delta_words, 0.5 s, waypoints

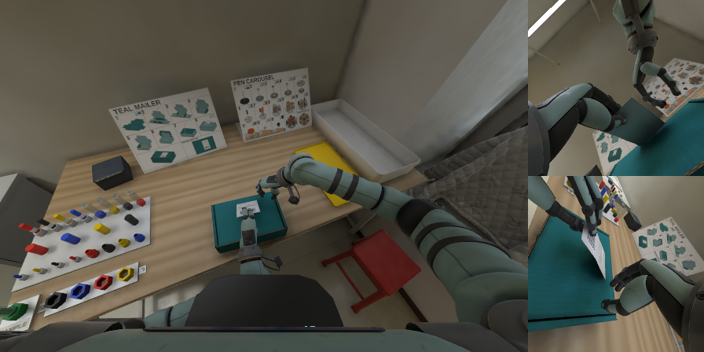R 13 548 342, 0 100 0, -94 -1 34, 26, tips 13 20 104, 17 59 105, 4 59 105. L -52 519 260, -17 50 85, 10 87 -49, 0, tips 13 -34 104, 18 -44 105, 4 -43 105. Base. Head 0 49. Camera 665, 0 78 62, 100 0 0

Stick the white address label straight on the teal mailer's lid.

R up 1 away 1 ccw 1 open 1t500499500i500500500m500500500 L down 17 near 3 tipaway 0t500492497i499505498m500504498 B500500500
